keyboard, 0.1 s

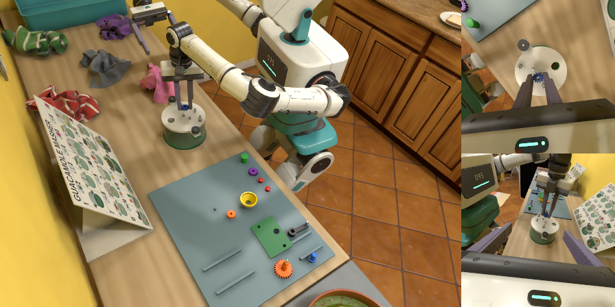R -199 652 1074, 49 43 -76, -84 0 -54, 128. L -114 748 865, 1 100 0, -98 1 -19, 25. Base. Camera 893, 4 75 66, 100 -6 0

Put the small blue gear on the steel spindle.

L> a1 f1 w1 x25
